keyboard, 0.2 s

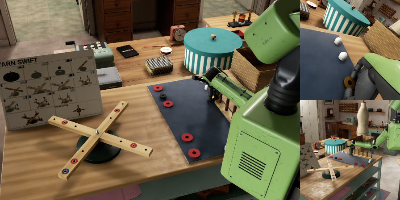R 313 942 1261, 0 100 0, 50 0 87, 13, tips 17 27 106, 18 66 107, 6 44 69, -10 40 61. Base. Camera 947, 0 60 80, 100 -1 0

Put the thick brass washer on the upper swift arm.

> x13 middle 0 0 -3 ring 0 1 -2
